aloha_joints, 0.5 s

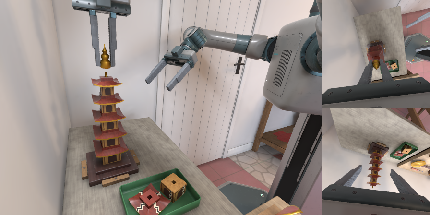R joints 98 20 -96 122 52 -52 62, 557 147 268, 41 65 -64, -84 54 0, 110. L joints -47 146 44 82 127 -79 157, 665 318 348, 0 0 -100, -79 -61 0, 26. Torso joints 620. Base. Camera 403 718 396, 22 -91 -35, -96 -26 6
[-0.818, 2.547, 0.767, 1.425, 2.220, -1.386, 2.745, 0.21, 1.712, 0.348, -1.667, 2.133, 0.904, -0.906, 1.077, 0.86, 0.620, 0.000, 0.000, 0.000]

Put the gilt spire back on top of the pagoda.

[-0.828, 2.551, 0.747, 1.436, 2.222, -1.360, 2.809, 0.00, 1.712, 0.348, -1.667, 2.133, 0.904, -0.907, 1.077, 0.86, 0.620, 0.000, 0.000, 0.000]
